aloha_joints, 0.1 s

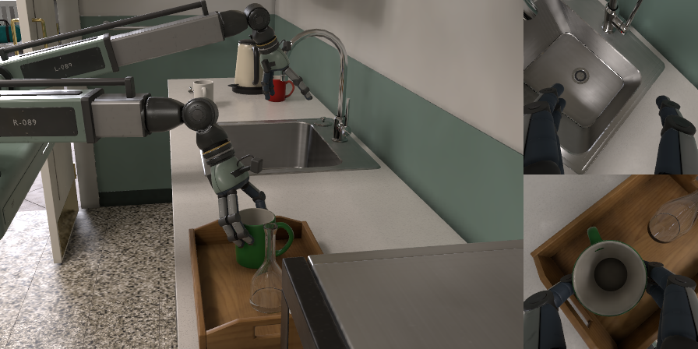R joints 13 92 75 -12 -66 117, 626 -348 78, 38 -29 -88, -60 -80 0, 69, tips 0 -45 145, 12 41 147, -12 42 147. L joints 4 102 261 -8 -78 125, 812 256 197, 40 16 -90, 60 -79 13, 126, tips 0 75 145, 12 -73 147, -12 -74 147. Torso joints 677. Camera 480 -1337 582, 15 92 -36, 99 -16 1
[0.070, 1.781, 0.261, -0.134, -1.358, 2.181, 1.00, 0.000, 0.075, 0.145, 0.012, -0.073, 0.147, -0.012, -0.074, 0.147, 0.219, 1.605, 0.075, -0.217, -1.159, 2.041, 0.55, 0.000, -0.045, 0.145, 0.012, 0.041, 0.147, -0.012, 0.042, 0.147, 0.677]

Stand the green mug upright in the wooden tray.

[0.070, 1.781, 0.261, -0.134, -1.358, 2.181, 1.00, 0.000, 0.075, 0.146, 0.012, -0.074, 0.147, -0.012, -0.074, 0.147, 0.220, 1.605, 0.075, -0.217, -1.158, 2.041, 0.53, 0.000, -0.046, 0.145, 0.012, 0.041, 0.147, -0.012, 0.043, 0.147, 0.677]
